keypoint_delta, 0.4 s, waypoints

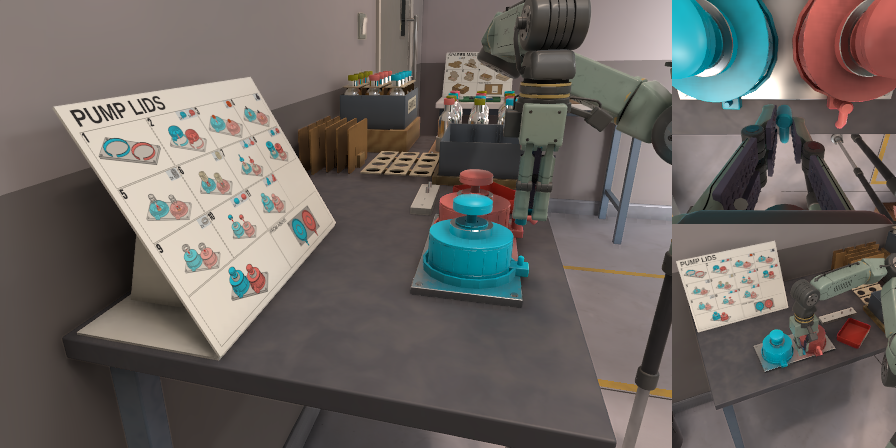R 277 226 663, 0 100 0, 30 0 95, 14. Base. Camera 315, -1 35 94, 100 2 0

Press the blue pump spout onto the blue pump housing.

R482508446505500512497501485 B500500500
